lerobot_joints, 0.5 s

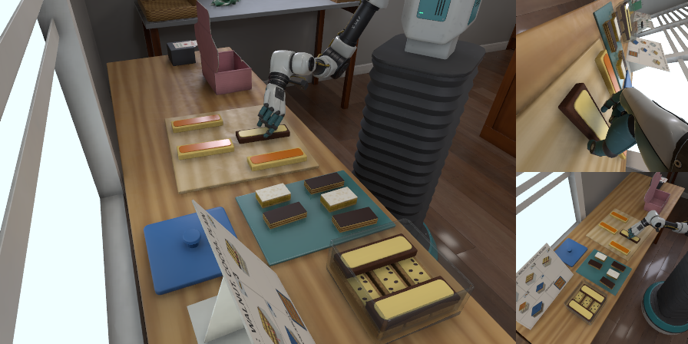R joints 5 22 109 31 -65 -56, 508 -319 40, 44 -34 -83, 61 79 0, 38, tips 15 9 125, 15 82 125, 6 44 74, -10 40 66, -22 40 59. Torso joints 437. Base. Camera 1343 293 647, -63 -48 -60, -60 80 -1
{"j1.pos": 5.4, "j2.pos": 22.2, "j3.pos": 108.9, "j4.pos": 30.9, "j5.pos": -64.8, "j6.pos": -56.5, "grip.pos": 40, "thumb_x.pos": 14.9, "thumb_y.pos": 9.4, "thumb_z.pos": 124.6, "index_x.pos": 15.2, "index_y.pos": 81.6, "index_z.pos": 125.1, "middle_x.pos": 6.2, "middle_y.pos": 43.8, "middle_z.pos": 73.9, "ring_x.pos": -9.7, "ring_y.pos": 40.4, "ring_z.pos": 66.0, "little_x.pos": -21.7, "little_y.pos": 39.6, "little_z.pos": 59.4, "t1.pos": 437.2, "forward.pos": 0.0, "left.pos": 0.0, "turn_left.pos": 0.0}

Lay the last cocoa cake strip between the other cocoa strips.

{"j1.pos": 5.1, "j2.pos": 22.2, "j3.pos": 108.6, "j4.pos": 31.0, "j5.pos": -64.4, "j6.pos": -56.6, "grip.pos": 33, "thumb_x.pos": 14.6, "thumb_y.pos": 15.0, "thumb_z.pos": 124.6, "index_x.pos": 15.1, "index_y.pos": 74.5, "index_z.pos": 125.2, "middle_x.pos": 6.1, "middle_y.pos": 43.0, "middle_z.pos": 73.5, "ring_x.pos": -9.7, "ring_y.pos": 40.4, "ring_z.pos": 65.0, "little_x.pos": -20.7, "little_y.pos": 39.6, "little_z.pos": 58.4, "t1.pos": 437.2, "forward.pos": 0.0, "left.pos": 0.0, "turn_left.pos": 0.0}
